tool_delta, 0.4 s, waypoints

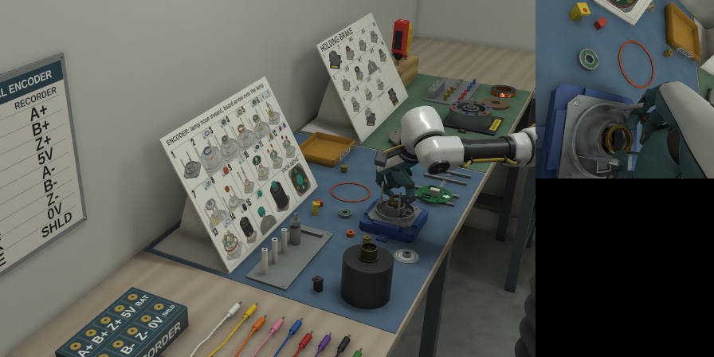R 292 739 1315, 26 97 -2, -52 15 84, 15, tips 17 25 107, 17 66 108, 6 45 64, -10 42 57, -22 41 52. Base. Camera 797, 0 46 89, 100 0 0

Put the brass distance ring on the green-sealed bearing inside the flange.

R503500504500500500486t499501499i500496499m500500500r500500500l501499501 B500500500
